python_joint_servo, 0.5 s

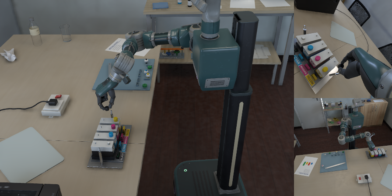R joints 78 24 -79 111 47 -85 68, 518 72 890, -1 0 -100, 96 27 0, 4, tips 15 35 124, 16 63 125, 7 45 63, -10 43 56, -22 42 51. Torso joints 603. Base. Camera 335 1285 1768, 0 -82 -57, -100 3 -5
arm.servo_j([1.356, 0.414, -1.384, 1.930, 0.823, -1.486, 1.185])
arm.gripper.move(0.004)
arm.move_thumb(0.015, 0.035, 0.124)
arm.move_index(0.016, 0.063, 0.125)
arm.move_middle(0.007, 0.045, 0.063)
arm.move_ring(-0.010, 0.043, 0.056)
arm.move_little(-0.022, 0.042, 0.051)
torso.move(0.603)
base.move(0.000, 0.000, 0.000)

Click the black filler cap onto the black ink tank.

arm.servo_j([1.392, 0.008, -1.440, 1.611, 0.792, -1.464, 1.207])
arm.gripper.move(0.000)
arm.move_thumb(0.017, 0.050, 0.118)
arm.move_index(0.018, 0.047, 0.120)
arm.move_middle(0.007, 0.044, 0.063)
arm.move_ring(-0.010, 0.042, 0.056)
arm.move_little(-0.021, 0.042, 0.051)
